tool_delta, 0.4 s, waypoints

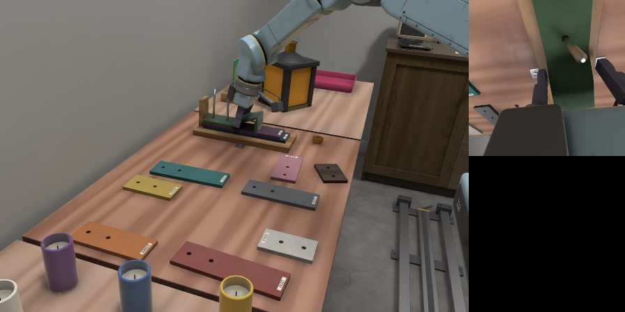R 30 406 1028, -19 98 7, 34 0 94, 68. Base. Camera 459, 2 44 90, 100 -5 0

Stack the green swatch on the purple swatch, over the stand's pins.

R445501468501500500500
